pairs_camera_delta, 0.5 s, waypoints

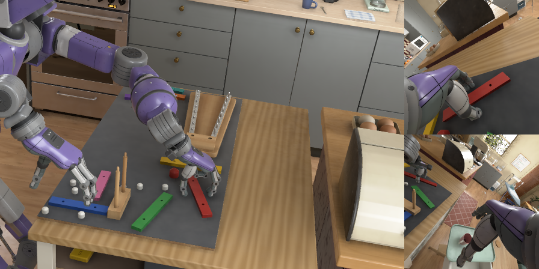R -279 109 1142, -12 87 48, 98 17 -7, 96, tips 15 -12 123, 21 106 124, 4 106 125, -13 107 122. L -12 153 1535, -12 87 48, -96 2 -27, 54, tips 15 -12 124, 24 -81 126, 7 -81 125, -10 -40 66. Base. Camera 1767, 12 -87 -48

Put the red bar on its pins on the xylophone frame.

R: position x=+0 y=+0 z=+0 | L: position x=+1 y=+0 z=+0 grip=-14 thumb thumb_x=+0 thumb_y=-7 thumb_z=+0 index index_x=+0 index_y=+7 index_z=+0 middle middle_x=+0 middle_y=+8 middle_z=+0 ring ring_x=+0 ring_y=+0 ring_z=+1 | base forward=+0 left=+0 turn_left=+0.0
